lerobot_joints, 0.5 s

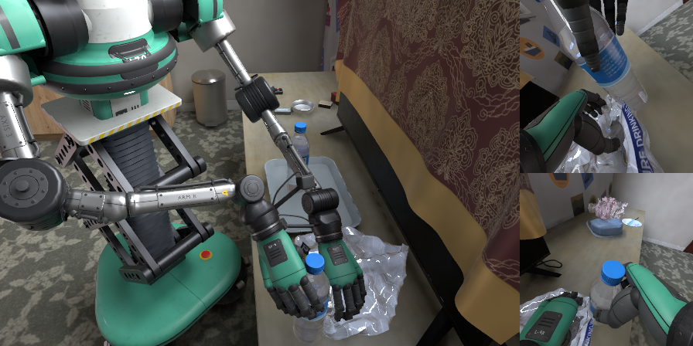R joints 59 20 -76 82 8 -70 123, 612 -20 141, 32 36 -88, 74 -67 0, 55, tips 16 13 124, 21 83 125, 5 83 125, -13 76 121, -27 78 109. L joints 43 12 -43 54 40 -30 -12, 626 58 25, 13 -8 -99, -84 52 -15, 57, tips 15 -10 125, 21 -83 126, 4 -82 125, -12 -82 122, -28 -83 109. Torso joints 208. Camera 789 -371 695, -53 61 -60, 76 65 0
{"right_j1.pos": 59.0, "right_j2.pos": 20.3, "right_j3.pos": -76.3, "right_j4.pos": 82.1, "right_j5.pos": 7.6, "right_j6.pos": -70.1, "right_j7.pos": 122.5, "right_grip.pos": 57, "right_thumb_x.pos": 15.6, "right_thumb_y.pos": 13.2, "right_thumb_z.pos": 124.4, "right_index_x.pos": 21.2, "right_index_y.pos": 82.8, "right_index_z.pos": 125.4, "right_middle_x.pos": 4.6, "right_middle_y.pos": 83.1, "right_middle_z.pos": 125.5, "right_ring_x.pos": -13.0, "right_ring_y.pos": 75.8, "right_ring_z.pos": 121.3, "right_little_x.pos": -27.3, "right_little_y.pos": 78.1, "right_little_z.pos": 109.1, "left_j1.pos": 42.8, "left_j2.pos": 11.7, "left_j3.pos": -43.1, "left_j4.pos": 53.6, "left_j5.pos": 39.6, "left_j6.pos": -29.7, "left_j7.pos": -12.0, "left_grip.pos": 60, "left_thumb_x.pos": 15.1, "left_thumb_y.pos": -10.1, "left_thumb_z.pos": 124.6, "left_index_x.pos": 20.9, "left_index_y.pos": -82.8, "left_index_z.pos": 125.6, "left_middle_x.pos": 4.2, "left_middle_y.pos": -81.9, "left_middle_z.pos": 125.4, "left_ring_x.pos": -12.3, "left_ring_y.pos": -82.3, "left_ring_z.pos": 121.5, "left_little_x.pos": -27.6, "left_little_y.pos": -82.6, "left_little_z.pos": 109.0, "t1.pos": 208.0}

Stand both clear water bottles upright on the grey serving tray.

{"right_j1.pos": 59.0, "right_j2.pos": 20.3, "right_j3.pos": -76.4, "right_j4.pos": 81.9, "right_j5.pos": 7.7, "right_j6.pos": -70.0, "right_j7.pos": 122.5, "right_grip.pos": 42, "right_thumb_x.pos": 15.7, "right_thumb_y.pos": 54.2, "right_thumb_z.pos": 112.4, "right_index_x.pos": 20.7, "right_index_y.pos": 57.5, "right_index_z.pos": 121.3, "right_middle_x.pos": 5.3, "right_middle_y.pos": 67.7, "right_middle_z.pos": 122.5, "right_ring_x.pos": -12.7, "right_ring_y.pos": 73.3, "right_ring_z.pos": 120.8, "right_little_x.pos": -27.3, "right_little_y.pos": 77.9, "right_little_z.pos": 109.1, "left_j1.pos": 42.8, "left_j2.pos": 11.6, "left_j3.pos": -43.2, "left_j4.pos": 53.4, "left_j5.pos": 39.7, "left_j6.pos": -29.7, "left_j7.pos": -12.1, "left_grip.pos": 43, "left_thumb_x.pos": 15.2, "left_thumb_y.pos": -17.6, "left_thumb_z.pos": 124.6, "left_index_x.pos": 20.8, "left_index_y.pos": -73.5, "left_index_z.pos": 125.6, "left_middle_x.pos": 4.2, "left_middle_y.pos": -72.2, "left_middle_z.pos": 125.4, "left_ring_x.pos": -12.3, "left_ring_y.pos": -72.6, "left_ring_z.pos": 121.6, "left_little_x.pos": -27.7, "left_little_y.pos": -70.8, "left_little_z.pos": 109.0, "t1.pos": 207.9}
